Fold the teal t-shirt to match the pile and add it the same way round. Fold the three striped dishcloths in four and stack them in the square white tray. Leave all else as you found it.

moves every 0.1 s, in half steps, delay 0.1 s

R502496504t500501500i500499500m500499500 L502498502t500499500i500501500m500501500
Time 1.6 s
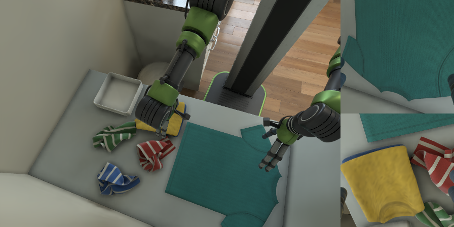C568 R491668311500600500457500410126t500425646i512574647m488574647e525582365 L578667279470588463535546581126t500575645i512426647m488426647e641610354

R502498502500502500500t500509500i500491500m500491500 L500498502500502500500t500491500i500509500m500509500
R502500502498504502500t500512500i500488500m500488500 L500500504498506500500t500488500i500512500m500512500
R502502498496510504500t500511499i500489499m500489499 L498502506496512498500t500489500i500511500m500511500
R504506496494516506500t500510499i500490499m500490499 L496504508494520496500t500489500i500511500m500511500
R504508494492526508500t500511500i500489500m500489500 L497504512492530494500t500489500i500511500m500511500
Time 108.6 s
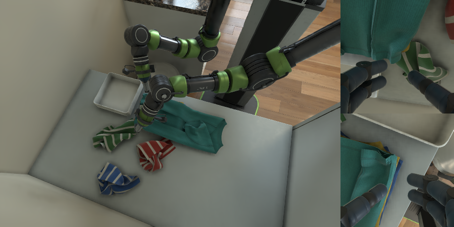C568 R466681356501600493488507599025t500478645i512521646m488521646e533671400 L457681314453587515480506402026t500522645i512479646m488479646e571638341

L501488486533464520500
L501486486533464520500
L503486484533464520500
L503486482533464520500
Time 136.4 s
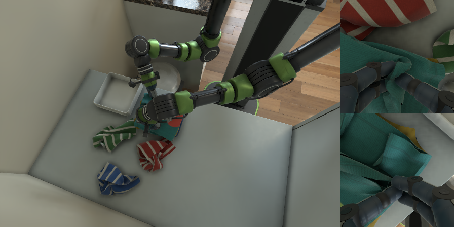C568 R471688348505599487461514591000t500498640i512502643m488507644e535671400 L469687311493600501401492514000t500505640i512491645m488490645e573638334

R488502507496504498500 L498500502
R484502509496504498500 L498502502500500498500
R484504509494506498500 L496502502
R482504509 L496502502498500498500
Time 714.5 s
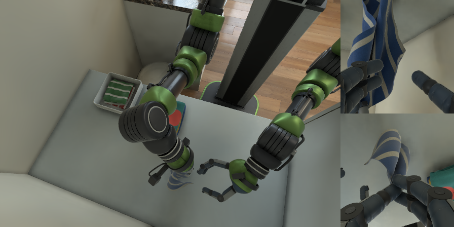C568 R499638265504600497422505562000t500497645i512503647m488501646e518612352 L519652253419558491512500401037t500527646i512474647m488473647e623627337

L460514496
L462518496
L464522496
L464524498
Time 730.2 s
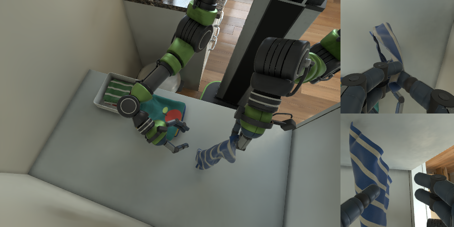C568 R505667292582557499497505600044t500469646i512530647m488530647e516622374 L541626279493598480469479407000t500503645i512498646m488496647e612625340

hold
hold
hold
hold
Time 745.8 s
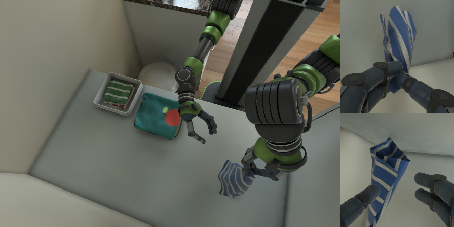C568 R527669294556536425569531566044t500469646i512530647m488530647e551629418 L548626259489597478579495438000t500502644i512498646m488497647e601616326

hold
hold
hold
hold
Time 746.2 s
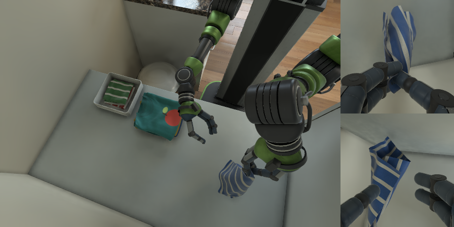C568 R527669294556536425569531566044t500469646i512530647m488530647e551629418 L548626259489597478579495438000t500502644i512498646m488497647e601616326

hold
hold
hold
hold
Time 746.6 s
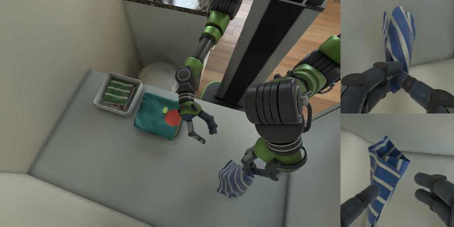C568 R527669294556536425569531566044t500469646i512530647m488530647e551629418 L548626259489597478579495438000t500502644i512498646m488497647e601616326

hold
hold
hold
hold
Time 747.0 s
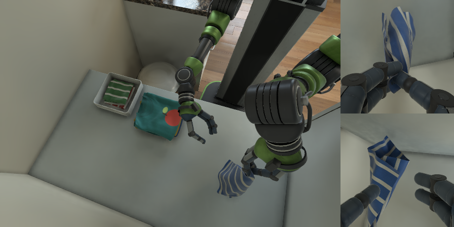C568 R527669294556536425569531566044t500469646i512530647m488530647e551629418 L548626259489597478579495438000t500502644i512498646m488497647e601616326

hold
hold
hold
hold
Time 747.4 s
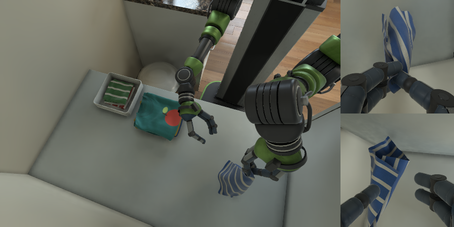C568 R527669294556536425569531566044t500469646i512530647m488530647e551629418 L548626259489597478579495438000t500502644i512498646m488497647e601616326

hold
hold
hold
hold
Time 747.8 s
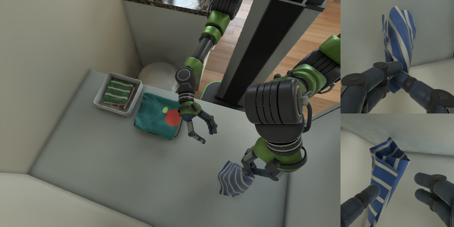C568 R527669294556536425569531566044t500469646i512530647m488530647e551629418 L548626259489597478579495438000t500502644i512498646m488497647e601616326

hold
hold
hold
hold
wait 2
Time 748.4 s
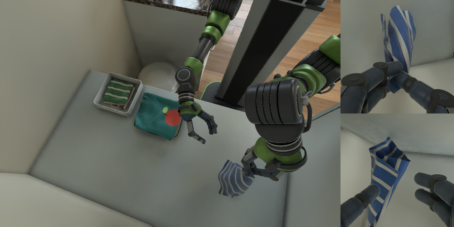C568 R527669294556536425569531566044t500469646i512530647m488530647e551629418 L548626259489597478579495438000t500502644i512498646m488497647e601616326

hold
hold
hold
hold
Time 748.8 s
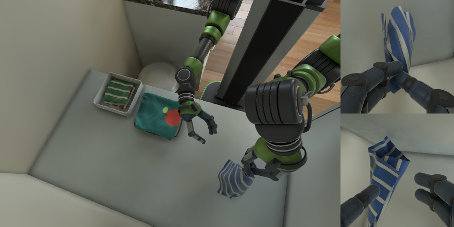C568 R527669294556536425569531566044t500469646i512530647m488530647e551629418 L548626259489597478579495438000t500502644i512498646m488497647e601616326

hold
hold
hold
hold
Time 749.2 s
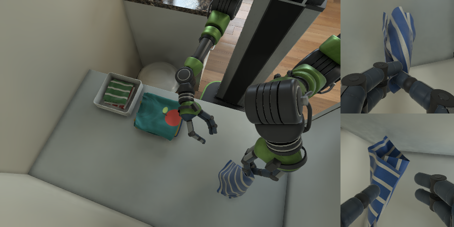C568 R527669294556536425569531566044t500469646i512530647m488530647e551629418 L548626259489597478579495438000t500502644i512498646m488497647e601616326

hold
hold
hold
hold
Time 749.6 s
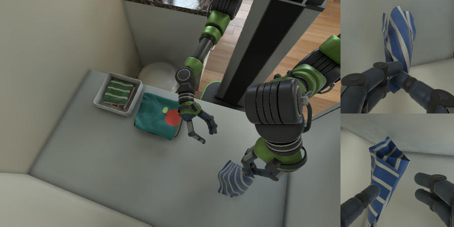C568 R527669294556536425569531566044t500469646i512530647m488530647e551629418 L548626259489597478579495438000t500502644i512498646m488497647e601616326

hold
hold
hold
hold
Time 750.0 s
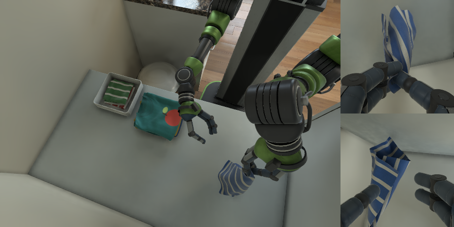C568 R527669294556536425569531566044t500469646i512530647m488530647e551629418 L548626259489597478579495438000t500502644i512498646m488497647e601616326

hold
hold
hold
hold
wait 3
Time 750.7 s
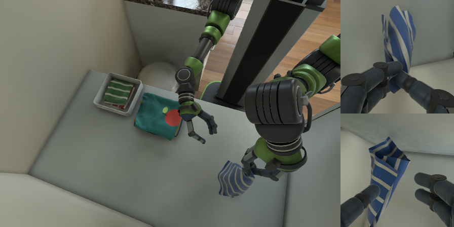C568 R527669294556536425569531566044t500469646i512530647m488530647e551629418 L548626259489597478579495438000t500502644i512498646m488497647e601616326

hold
hold
hold
hold
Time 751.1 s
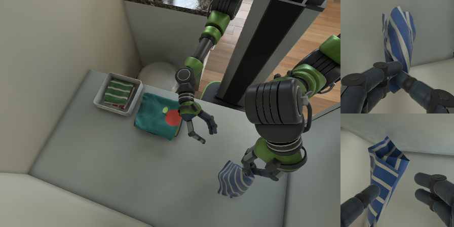C568 R527669294556536425569531566044t500469646i512530647m488530647e551629418 L548626259489597478579495438000t500502644i512498646m488497647e601616326

hold
hold
hold
hold
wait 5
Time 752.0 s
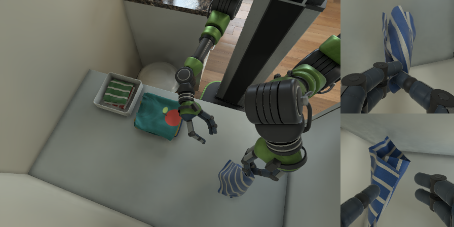C568 R527669294556536425569531566044t500469646i512530647m488530647e551629418 L548626259489597478579495438000t500502644i512498646m488497647e601616326

hold
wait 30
R508498500500504500500
R514498499502508498500
R522496497504510498500
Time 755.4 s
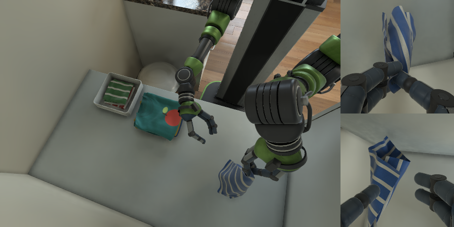C568 R527669294555536425569531566044t500469646i512530647m488530647e551629418 L548626259489597478579495438000t500502644i512498646m488497647e601616326

R526496496504514498500
R530494494506514498500
R534496494506516498500t500501500i500499500m500499500
R534496492506516498500
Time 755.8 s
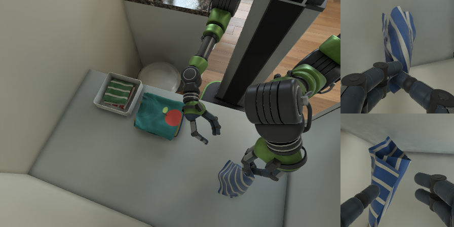C568 R530669293551537422573529562044t500469646i512530647m488530647e551628422 L548626259489597478579495438000t500502644i512498646m488497647e601616326

R535496490506518498500
R535496488508518496500
R537496486508520496500
R535496482506520496500
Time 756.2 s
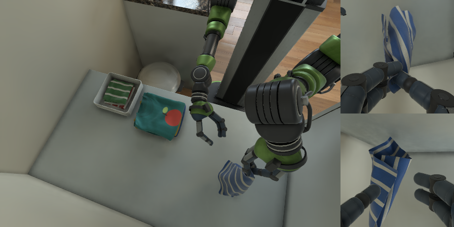C568 R535669291544539419579525556042t500470646i512529647m488529647e549628426 L548626259489597478579495438000t500502644i512498646m488497647e601616326

R535496478506520498500t500501500i500499500m500499500
R533498476506522498500
R530498472506522498500
R528500470506524496500
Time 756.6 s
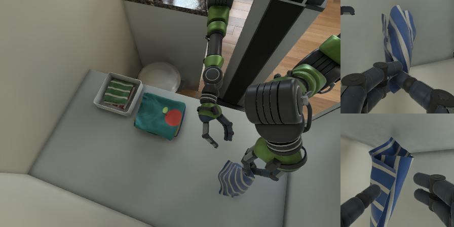C568 R540668288536541416585522548041t500470646i512529647m488529647e544628426 L548626259489597478579495438000t500502644i512498646m488497647e601616326

R526500466506524496500
R526500464506524498500
R524500465506524498500t500501500i500499500m500499500
R520502463504524498500
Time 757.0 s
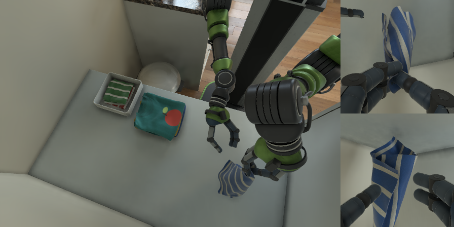C568 R544669283526543414591519537040t500471646i512528647m488528647e541629422 L548626259489597478579495438000t500502644i512498646m488497647e601616326

R518502465504524498500
R516502465504524498500
R516500467506522498500
R514500471506520498500
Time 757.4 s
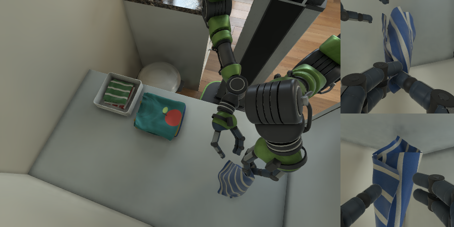C568 R546669277515545412595517525039t500471646i512528647m488528647e540630414 L548626259489597478579495438000t500502644i512498646m488497647e601616326

R513500475504518498500
R509500483
R506500492502508500500
hold
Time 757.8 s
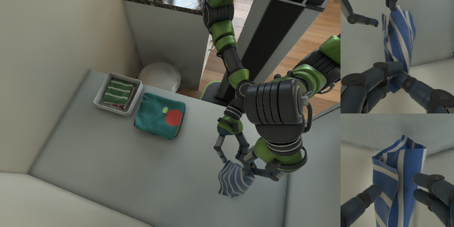C568 R548669273507546412598515516039t500472646i512527647m488527647e541631407 L548626259489597478579495438000t500502644i512498646m488497647e601616326

R502498500
hold
hold
R492502500t500503500i500498500m500498500
R486506501t500509498i500494499m500493499
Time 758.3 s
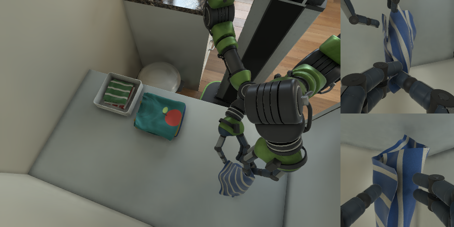C568 R548669272506547412598515515039t500472646i512527647m488527647e541631406 L548626259489597478579495438000t500502644i512498646m488497647e601616326

R482508497t500502500i500498500m500498500
R484508493t500510497i500492498m500492498
R487506487t500501501i500498500m500497500
R489506485t500504499i500496499m500496499
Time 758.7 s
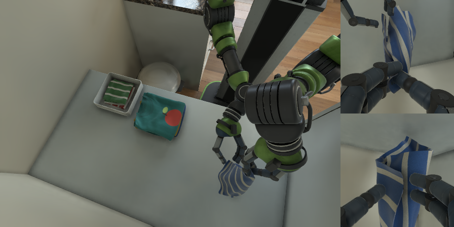C568 R545670271506547412598515515028t500478645i512523646m488523646e541631406 L548626259489597478579495438000t500502644i512498646m488497647e601616326

R493506484t500512496i500490497m500490497
R495506484t500502501i500497501m500497501
R495504484i500499502
R497504488t500500501i500500501m500500501
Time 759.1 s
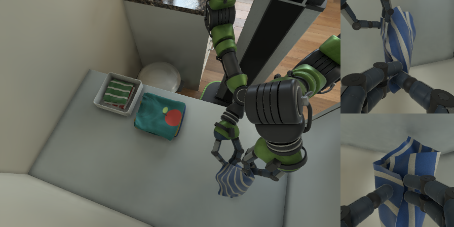C568 R544672269506547412598515515011t500487643i512515644m488515645e542631404 L548626259489597478579495438000t500502644i512498646m488497647e601616326

R498502492t500498501i500500501m500501501
hold
hold
hold
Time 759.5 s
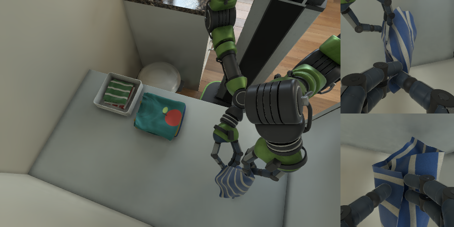C568 R543672267506547412598515515017t500483645i512517647m488517647e542631402 L548626259489597478579495438000t500502644i512498646m488497647e601616326

hold
hold
hold
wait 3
R504500506498500498500
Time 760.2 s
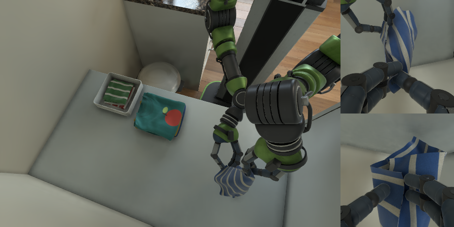C568 R543672267506547412598515515018t500482645i512517647m488517647e542631402 L548626259489597478579495438000t500502644i512498646m488497647e601616326

R507502510496502496500t500499500i500501500m500501500
R509502514494502492500
R511500515491504488500t500498500i500502500m500502500
R511498517491504488500
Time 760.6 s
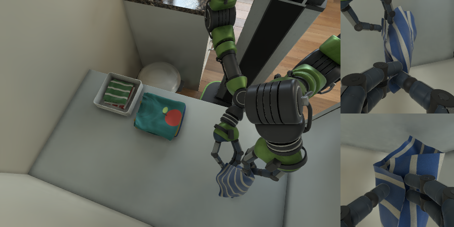C568 R544673268506545411598513514019t500481645i512518647m488518647e542631403 L548626259489597478579495438000t500502644i512498646m488497647e601616326

R511498517491504486500
R511498517491504488500
R513498515493504488500
R513496515493504490500
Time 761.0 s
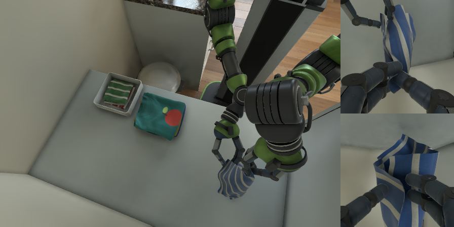C568 R545672270507540409599507511022t500480645i512519647m488519647e541631405 L548626259489597478579495438000t500502644i512498646m488497647e601616326

R511496515494504492500
R507496512496502494500
hold
hold
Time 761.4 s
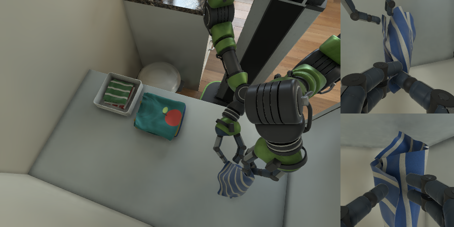C568 R547672272507538408600503509022t500480645i512519647m488519647e541631407 L548626259489597478579495438000t500502644i512498646m488497647e601616326

hold
hold
hold
hold
